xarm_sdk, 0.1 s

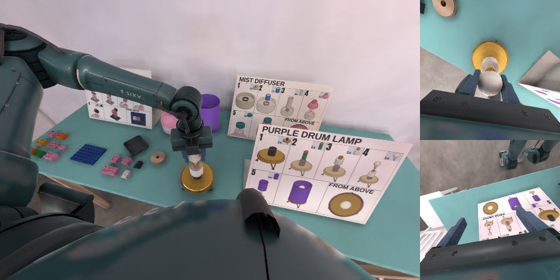R 273 -370 355, 0 0 -100, 0 100 0, 110. L 353 134 178, 0 0 -100, 36 -93 0, 43. Base. Head 14 49. Camera 105 19 573, 64 16 -75, 25 -97 0
right.set_servo_cartesian([273.1, -370.4, 355.2, 180.0, 0.0, 180.0])
right.set_gripper_position(850)
left.set_servo_cartesian([353.3, 134.0, 178.1, 179.9, 0.2, 21.4])
left.set_gripper_position(335)
base.move(0.0, 0.0, 0.0)
head.move(14.2, 48.7)

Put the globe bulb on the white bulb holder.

right.set_servo_cartesian([273.5, -370.3, 355.2, 180.0, 0.0, 180.0])
left.set_servo_cartesian([354.2, 134.7, 176.1, 179.9, 0.2, -6.9])
left.set_gripper_position(289)
base.move(-0.1, 0.2, 0.0)
